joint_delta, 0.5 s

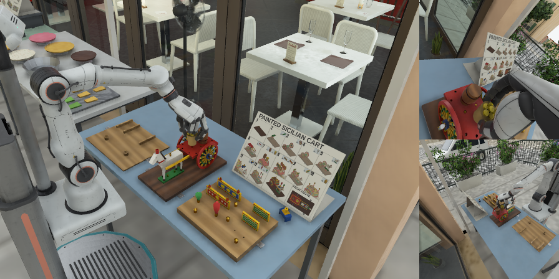R joints -3 -11 119 -56 64 55, 536 -74 164, 0 -2 -100, 62 -78 2, 37, tips 22 36 176, 33 95 178, 9 94 178, -15 61 79, -31 60 72. Torso joints 386. Base. Camera -170 -1114 1048, 50 64 -59, 80 -59 3

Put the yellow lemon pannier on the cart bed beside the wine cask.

R504503506507488505485t502525493i499489497m499486495r500500500l501500500 B500500500
